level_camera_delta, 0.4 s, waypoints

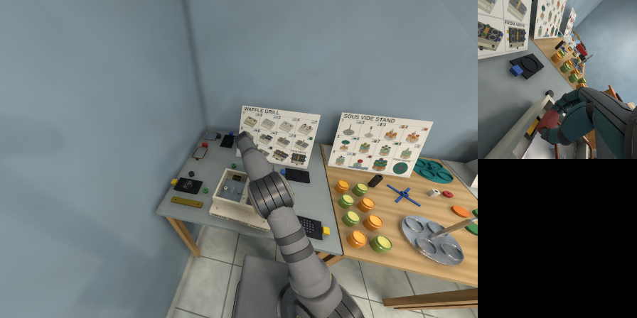R 122 585 464, -1 100 -6, 96 0 -28, 31, tips 13 16 105, 20 59 105, 5 59 106. Base. Camera 694, 0 71 70, 100 0 0

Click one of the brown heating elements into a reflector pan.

R502518502500501500485t502517496i499491498m500490497 B500500500
